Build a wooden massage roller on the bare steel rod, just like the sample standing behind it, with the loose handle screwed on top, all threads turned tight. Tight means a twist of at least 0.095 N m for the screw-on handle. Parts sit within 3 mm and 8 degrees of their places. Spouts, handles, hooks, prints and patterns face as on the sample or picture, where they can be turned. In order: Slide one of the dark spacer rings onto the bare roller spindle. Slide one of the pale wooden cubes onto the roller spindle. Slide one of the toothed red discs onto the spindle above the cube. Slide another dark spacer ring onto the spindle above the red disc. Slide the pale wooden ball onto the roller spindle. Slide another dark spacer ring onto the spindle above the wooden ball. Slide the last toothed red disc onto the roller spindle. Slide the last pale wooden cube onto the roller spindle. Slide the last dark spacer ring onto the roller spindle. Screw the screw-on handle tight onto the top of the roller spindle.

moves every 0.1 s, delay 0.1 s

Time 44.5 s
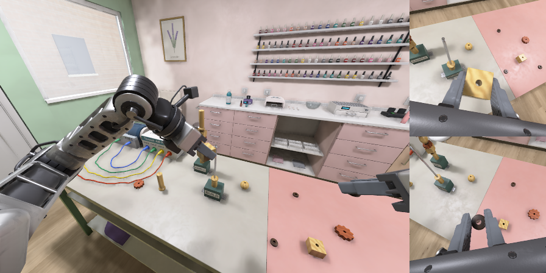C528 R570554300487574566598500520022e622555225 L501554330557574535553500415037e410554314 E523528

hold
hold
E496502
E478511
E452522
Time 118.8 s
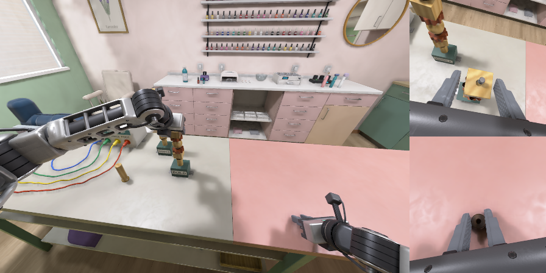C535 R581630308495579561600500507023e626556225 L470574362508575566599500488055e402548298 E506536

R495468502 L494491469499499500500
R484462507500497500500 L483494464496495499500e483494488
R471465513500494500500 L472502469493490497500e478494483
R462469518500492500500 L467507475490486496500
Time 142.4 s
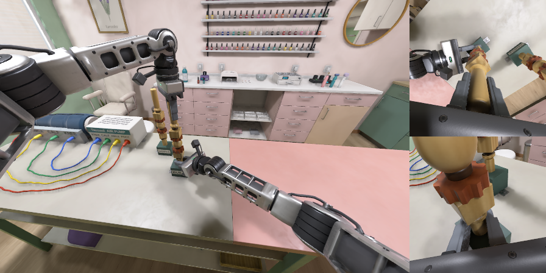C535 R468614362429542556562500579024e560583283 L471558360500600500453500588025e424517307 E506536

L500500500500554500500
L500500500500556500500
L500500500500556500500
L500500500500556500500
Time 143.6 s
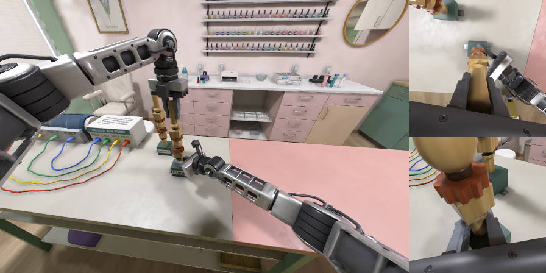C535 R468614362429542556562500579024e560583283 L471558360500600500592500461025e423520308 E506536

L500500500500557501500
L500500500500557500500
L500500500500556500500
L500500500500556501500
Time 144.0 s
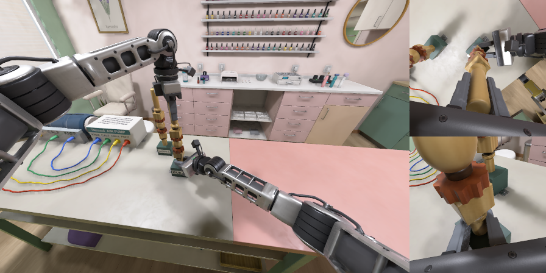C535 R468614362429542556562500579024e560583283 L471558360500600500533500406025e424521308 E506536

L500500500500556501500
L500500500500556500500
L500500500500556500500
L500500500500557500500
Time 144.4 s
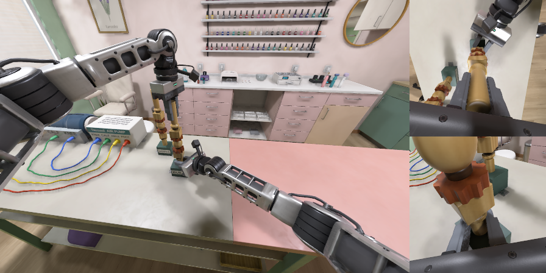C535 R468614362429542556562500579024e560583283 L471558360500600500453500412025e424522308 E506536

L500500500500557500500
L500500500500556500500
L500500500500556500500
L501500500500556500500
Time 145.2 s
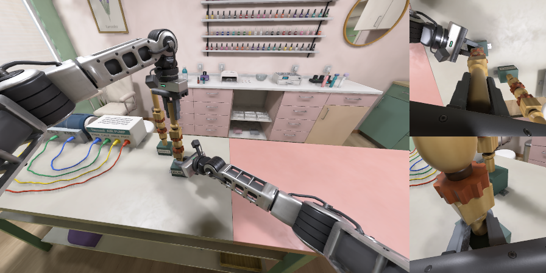C535 R468614362429542556562500579024e560583283 L471558360500600500414500551025e424523309 E506536

hold
L500500500500500500500
L500500500500500500511
hold
hold
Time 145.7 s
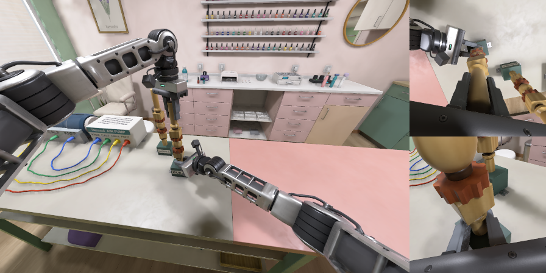C535 R468614362429542556562500579024e560583283 L471558360500600500416500555036e424523309 E506536

hold
L500500500500496500500
L500500500500477500500e499496499
L500500500500456500500
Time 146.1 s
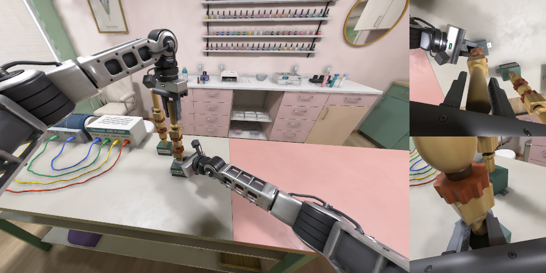C535 R468614362429542556562500579024e560583283 L471558360500600500413500549036e424523309 E506536

L500500500500446500500
L500500500500444500500
L500500500500444500500
L500500500500444500500
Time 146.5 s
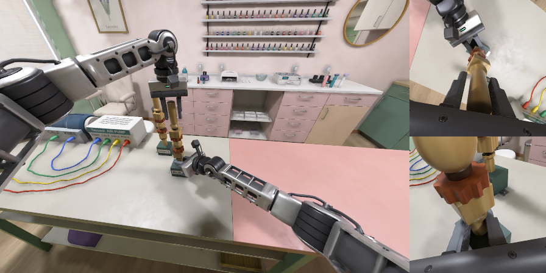C535 R468614362429542556562500579024e560583283 L471559360500600500404500473036e424522308 E506536

L500500500500444500500
L500500500500444500500
L500500500500444500500
L500500500500444500500
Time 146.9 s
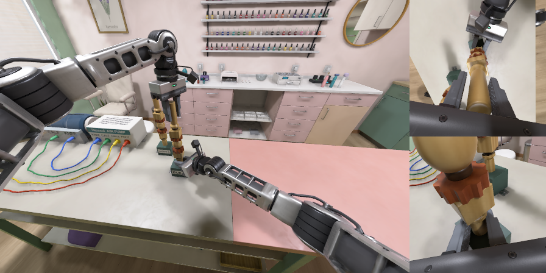C535 R468614362429542556562500579024e560583283 L471559360500600500455500411036e424522308 E506536

L500500500501443500500
L500500500500443501500
L500500500500444500500
L500500500500444500500
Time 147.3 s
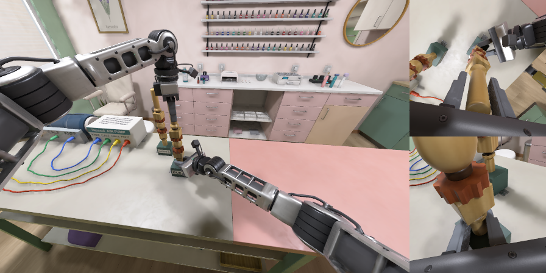C535 R468614362429542556562500579024e560583283 L471559360500600500536500407036e424521308 E506536

L500500500500444500500
L500500500500444500500
L500500500500444500500
L500500500500444500500e500494499
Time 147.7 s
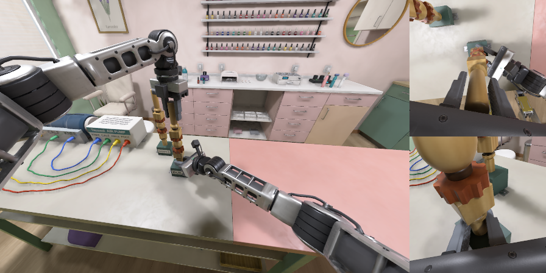C535 R468614362429542556562500579024e560583283 L471559360500600500593500464036e424521308 E506536

L500500500500444500500
L500499500500444500500
L500500500500444500500
L500500500500443500500
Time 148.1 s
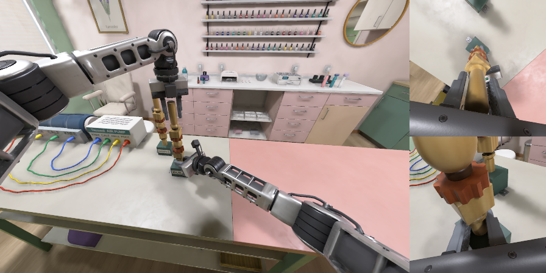C535 R468614362429542556562500579024e560583283 L471558360500600500589500545036e424519308 E506536

L500500500500443500500
L500500500500444500500
L500500500500444500500
L500500500500444500500
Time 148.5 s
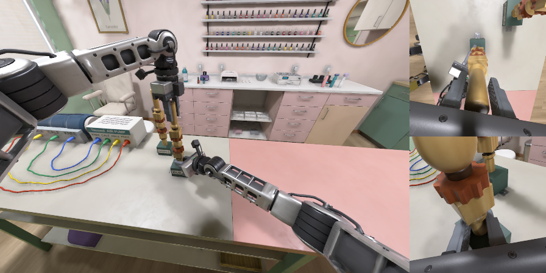C535 R468614362429542556562500579024e560583283 L471559360500600500527500596036e424518308 E506536

L500500500500444500500
L500500500500448500500
L500500499500467500500
L500500499499488500500
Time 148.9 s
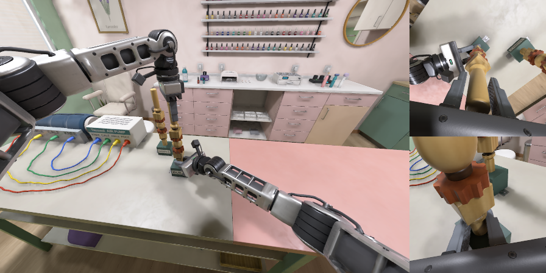C535 R468614362429542556562500579024e560583283 L471559360500600500452500588036e423518307 E506536

L500500500
L500500500500500500495
L500500500
L500500500500500500495
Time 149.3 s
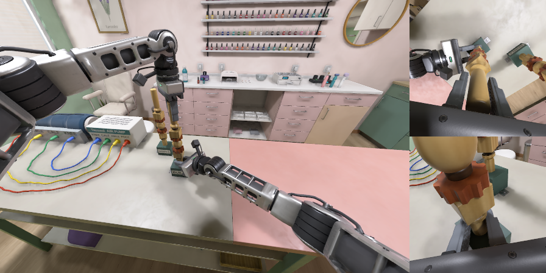C535 R468614362429542556562500579024e560583283 L471559360500600500448500585031e424518307 E506536

hold
L500500500500500500495
hold
L500500500500504500495
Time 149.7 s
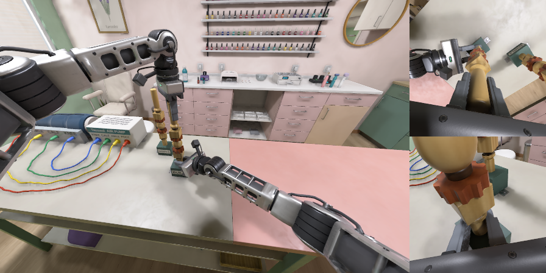C535 R468614362429542556562500579024e560583283 L471559360500600500448500585025e424518307 E506536

L500500500500523500500
L500500500500544500500
L500500500500554500504
L500500500500556500500
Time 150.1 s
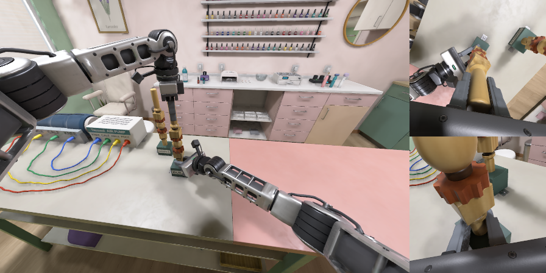C535 R468614362429542556562500579024e560583283 L471559360500600500489500599025e424518308 E506536

L500500500500556500500
L500500500500556500500
L500500500500557500500
L500500500500557500500
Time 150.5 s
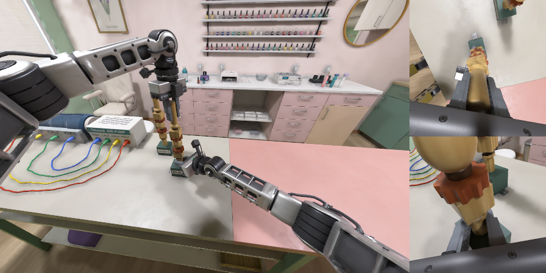C535 R468614362429543556562500579024e560583283 L471559360500600500566500575025e424519308 E506536

L500500500500556500500
L500500500500556500500
L500500500500556500500
L500500500500556500500
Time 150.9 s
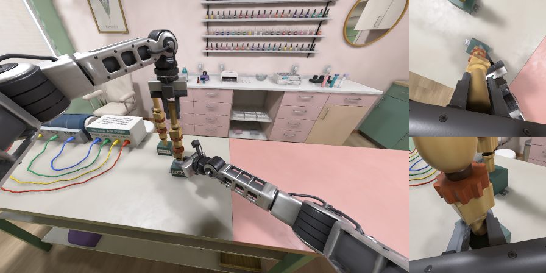C535 R468614362429542556562500579024e560583283 L471559360500600500600500501025e424520308 E506536

L500500500500556500500
L500500500500557500500
L500500500500557500500
L500500500500556500500
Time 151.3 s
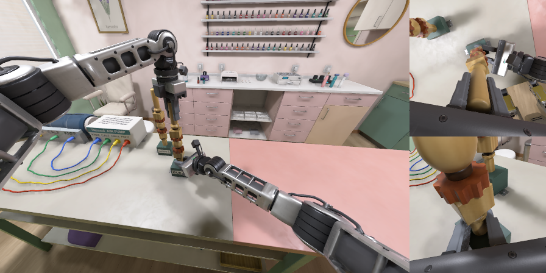C536 R468614362429542556562500579024e560583283 L471559360500600500568500427025e423521308 E506536

L500500500500556500500
L500500500500556501500
L500500500500556501500
L500500500500557500500
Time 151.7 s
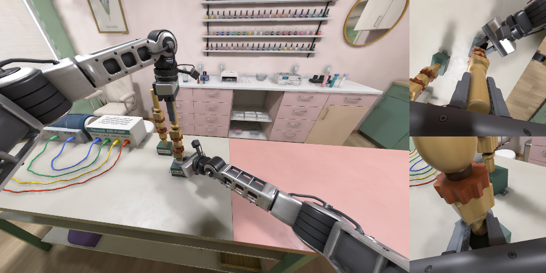C535 R468614362428542556562500579024e560583283 L471559360500600500492500400025e423522308 E506536

L500500500500557500500
L500500500500556501500
L501500500500556501500
L500500500500556500500
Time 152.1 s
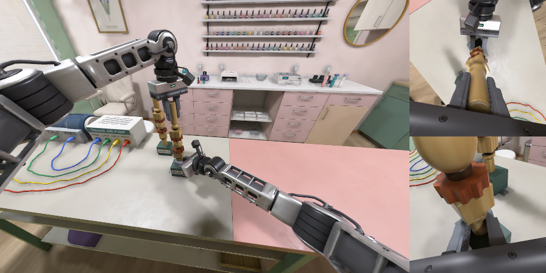C536 R468614362428542556562500579024e560583283 L471559360500600500421500439025e424522308 E506536

L500500500500556500500
L500500500500556500500
L500500500500557500500
L500500500500553500500
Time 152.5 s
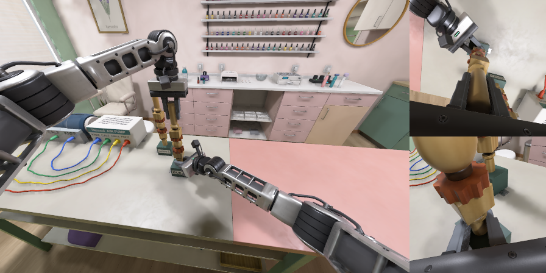C536 R468614362429542556562500579024e560583283 L471559360500600500402500518025e424523309 E506536

L500500500500533500500
L500500500500512500500
hold
hold
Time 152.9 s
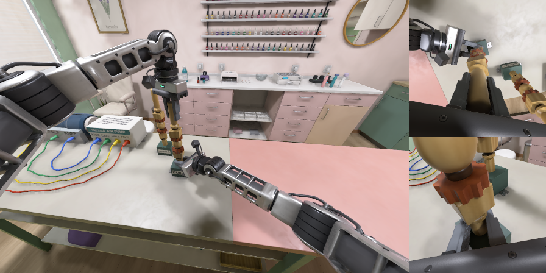C535 R468614362429542556562500579024e560583283 L471559360500600500416500555025e424523309 E506536

L500500500500500500511
hold
hold
hold
L500500500500496500500
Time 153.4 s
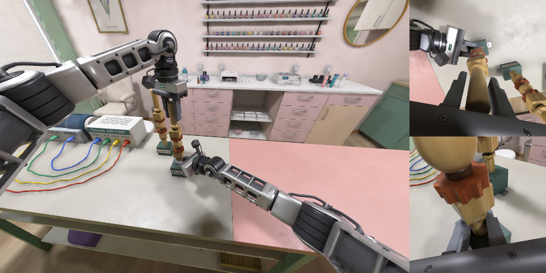C535 R468614362429542556562500579024e560583283 L471559360500600500417500555036e424523309 E506536

L500500500500477500500
L500500500500456500500e499496499
L500500500500446500500
L500500500500444500500
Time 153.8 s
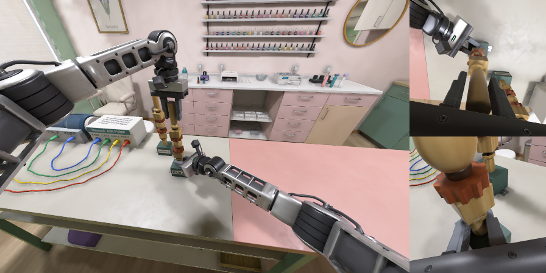C535 R468614362429542556562500579024e560583283 L471559360500600500401500515036e424522309 E506536

L500500500500444500500
L500500500500444500500
L500500500500444500500
L500500500500443500500
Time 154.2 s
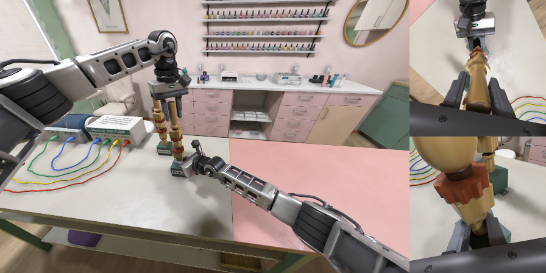C535 R468614362429542556562500579024e560583283 L471559360500600500422500437036e424522308 E506536

L500500500500443500500
L500500500500444500500
L500500500500444500500
L500499500500444500500
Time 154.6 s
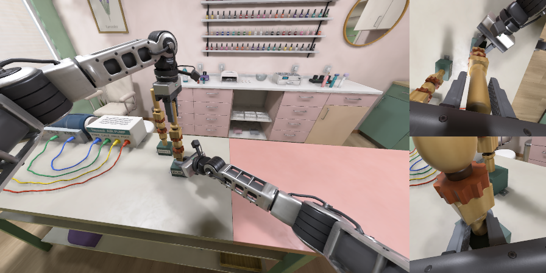C535 R468614362429542556562500579024e560583283 L471559360500600500495500400036e424522308 E506536

L500500500500444500500
L500500500500444500500
L500500500500444500500
L500500500500444501500
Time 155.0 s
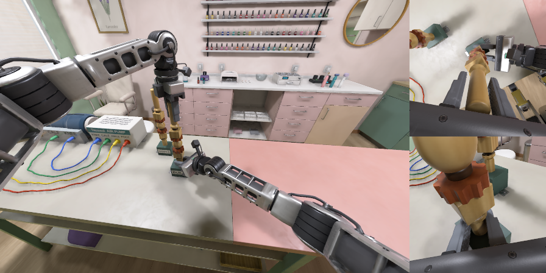C535 R468614362429542556562500579024e560583283 L471559360500600500570500429036e424521308 E506536

L500500500500444501500e501494499
L500500500500443500500
L500500500501443500500
L500500500500444500500
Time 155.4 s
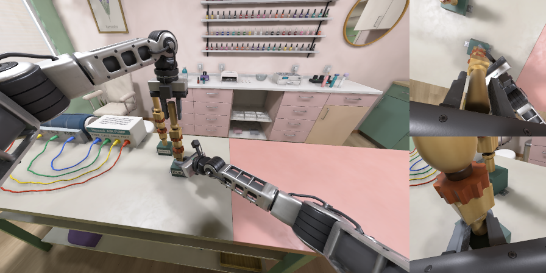C535 R468614362429542556562500579024e560583283 L471559360500600500600500505036e424520308 E506536

L500500500500444500500
L500500500500444500500
L500500500500444500500
L500500500500444500500
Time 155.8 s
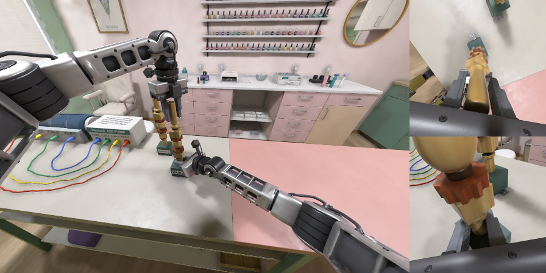C535 R468614362429542556562500579024e560583283 L471559360500600500564500577036e424519308 E506536

L500500500500444500500
L500500500500444500500
L500500500500444500500
L500500500500447500500
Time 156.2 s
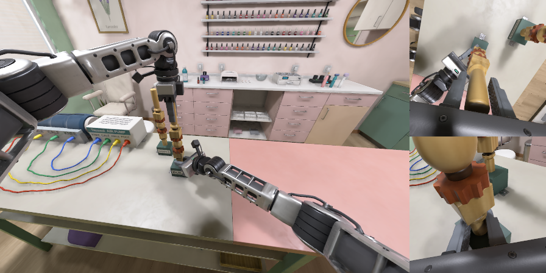C535 R468614362429542556562500579024e560583283 L471559360500600500486500599036e424519308 E506536

L500500500500466500500
hold
hold
L500500500500500500495
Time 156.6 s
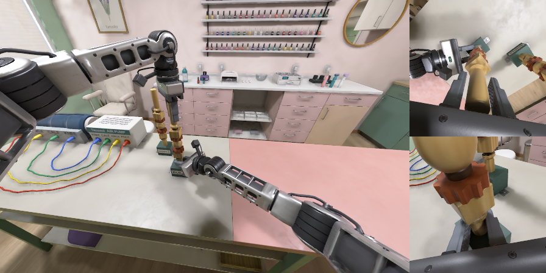C535 R468614362429542556562500579024e560583283 L471559360500600500448500585036e423518308 E506536

hold
L500500500500500500495
hold
L500500500500500500495
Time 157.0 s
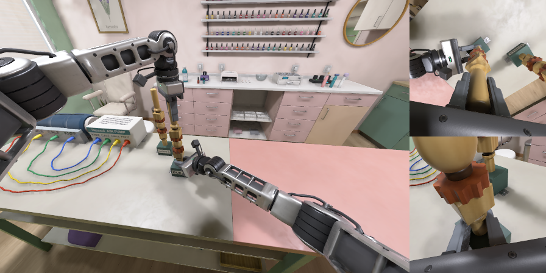C535 R468614362429542556562500579024e560583283 L471559360500600500448500585026e423518308 E506536

hold
L500500500500504500495
L500500500500523500500
L500500500500543500500
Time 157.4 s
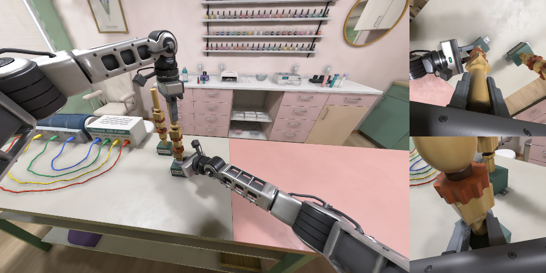C535 R468614362429542556562500579024e560583283 L471559360500600500453500589025e423518308 E506536

L500500500500553500500
L500500500500555500500
L500500500500555500500
L500500500500555500500
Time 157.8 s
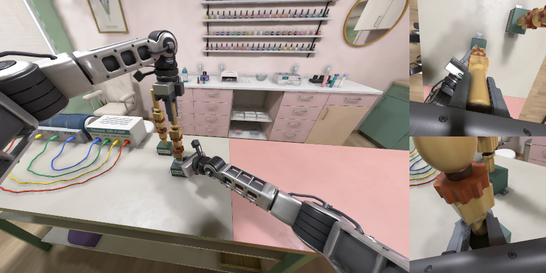C535 R468614362429543556562500579024e560583283 L471559360500600500529500596025e423519308 E506536

L500500500500555500500
L500500500500555500500
L500500500500555500500
L500500500500555501500
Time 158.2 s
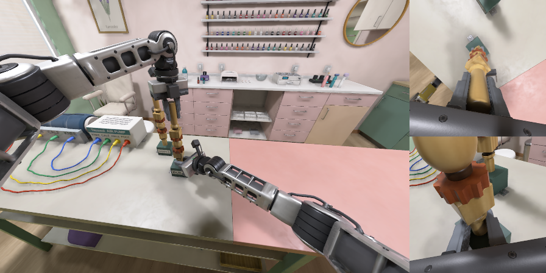C535 R468614362429543556562500579024e560583283 L471559360500600500589500545025e423520308 E506536

L500500500500556501500
L500500500500556500500
L500500498499557501500
L500500499499558501500
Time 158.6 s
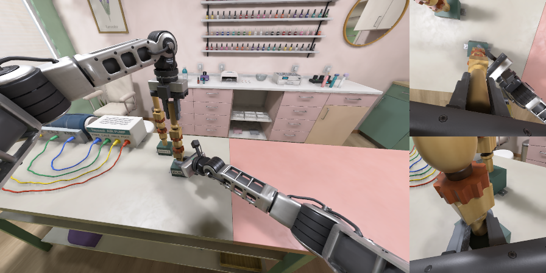C535 R468614363430542557563500578024e559584282 L471559360500600500591500458026e424521308 E506536

L500500500500558501500
L500501500500558500500
L500501500500558500500
L500501500500558500500
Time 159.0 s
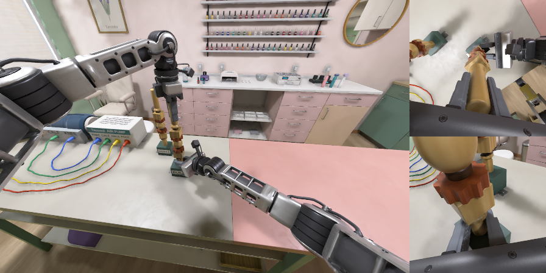C535 R468614363430542557563500578024e559584282 L471559360500600500541500409025e424522308 E506536

L500501500500557500500
L500501500500558500500
L500501500500558501500
L501501500500558501500
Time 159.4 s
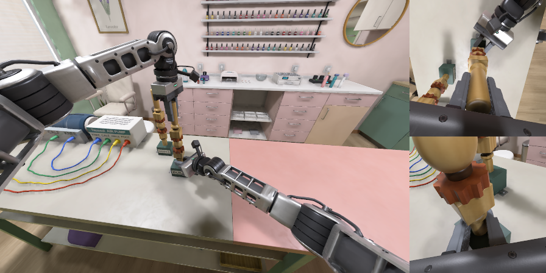C535 R468614362429542557563500578024e560584282 L470559360500600500461500408025e423522309 E506536

L501501500500558500500
L500501500499558500500
L500501500500558500500
L500501500500557500500
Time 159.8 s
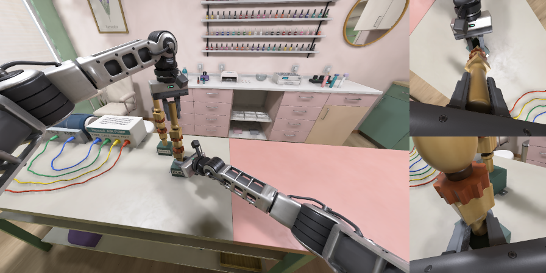C535 R468614362430542557563500578024e559584282 L471559360500600500406500465026e424523309 E506536

L500501500500557500500
L500501500500554500500
L500501500500536500500
hold
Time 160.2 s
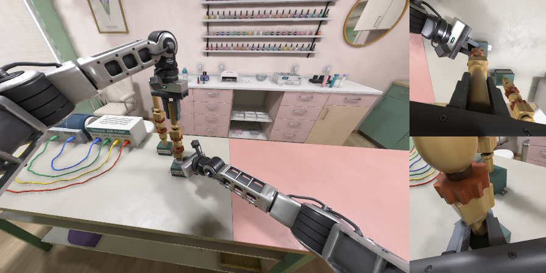C535 R468614362430543557563500578024e559584282 L471559360500600500408500539025e424523309 E506536

hold
hold
R500500499500498500536 L500501500500503500540
L500501500500503500540
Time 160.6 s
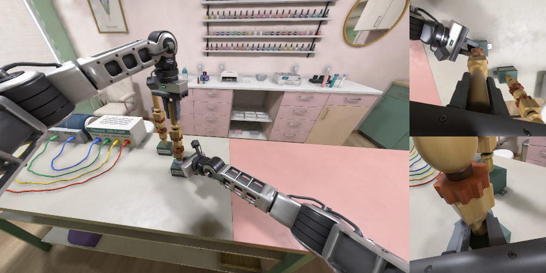C535 R468614363430543557563500578024e559584282 L471559360500600500410500543030e424523309 E506536

L500500500500502500524
hold
L500499500500500500500
hold
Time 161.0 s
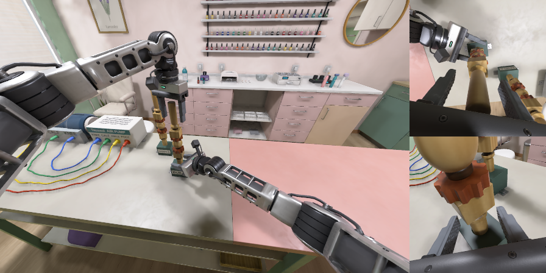C535 R468614362429543556562500579060e560583283 L471559360500600500411500545070e424523309 E506536

R505499495 L494499496
R515497487 L484497488e478497492
R525493480 L474495480
R531489476 L467495476
R533485474 L463496476e460497479
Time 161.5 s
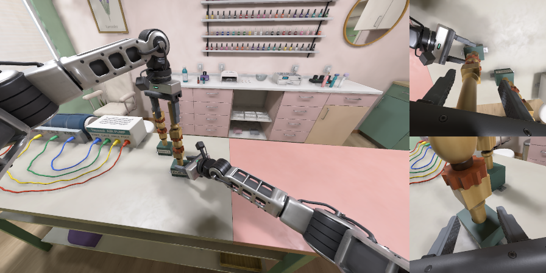C535 R474613357429543556562500579060e567586279 L464558355500600500411500545070e416523306 E506536

R532481475 L461497477e461496476
R528479477 L464498480e468498478
R522482482 L470499484
R515488488 L480500489
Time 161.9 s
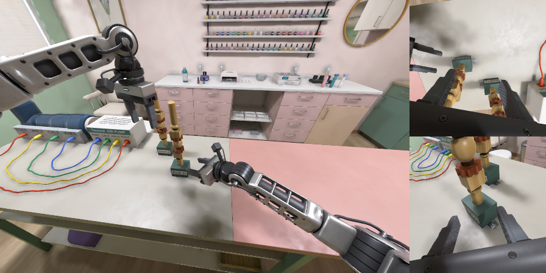C535 R488605347429543556562500579060e583587271 L449557346500600501411500545070e400522296 E506536

R506494495 L491500495
R501499499
hold
hold
